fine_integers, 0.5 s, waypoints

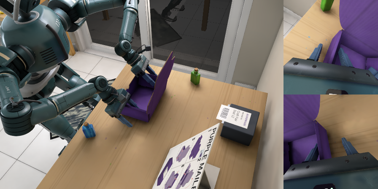R 525 -119 39, 58 7 -81, -4 -99 -11, 70. L 534 112 39, 70 -5 -71, 17 -96 23, 54. Base. Camera 854 -636 852, -31 59 -74, 92 38 -9
52545,-11884,3906,-29020,1063,-9183,7026,53364,11213,3886,27486,3664,11209,5378,0,0,0

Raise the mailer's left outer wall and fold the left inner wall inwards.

48052,-13034,10848,-29671,1658,-8852,7011,49733,12050,10420,27423,3304,11398,5363,-1,-2,-1
